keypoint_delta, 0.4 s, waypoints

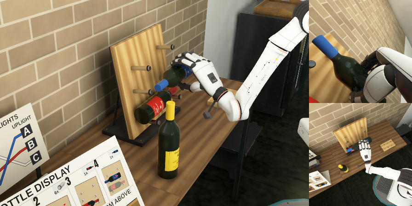R 108 629 1457, -68 23 69, -21 -97 12, 68, tips 23 19 177, 30 108 178, 6 108 178, -18 107 173, -39 108 155. Base. Camera 897, 1 47 88, 100 -2 0

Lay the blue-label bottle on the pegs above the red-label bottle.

R455504523507487510508516502t497534494i500489499m500495499r500498500l500500500 B500500500
